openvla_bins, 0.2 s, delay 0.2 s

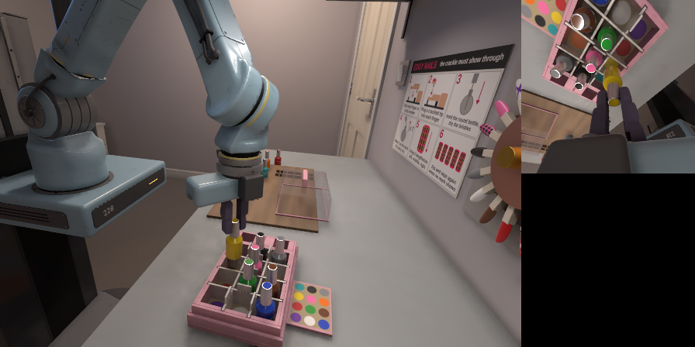R -37 79 412, -6 93 35, -82 16 -55, 14. Base. Camera 342, 6 -93 -36

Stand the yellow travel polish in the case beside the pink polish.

127 141 135 126 128 127 1 128 128 128
